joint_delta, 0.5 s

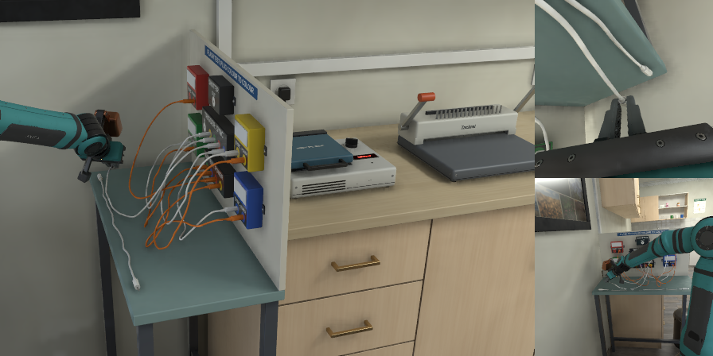R joints -12 -10 123 41 24 -52, 657 190 65, 64 41 -64, -54 84 0, 11. Base. Camera -421 -1255 797, 71 58 -40, 65 -76 3

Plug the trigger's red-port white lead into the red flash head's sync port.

R469484426107514998489 B500500500
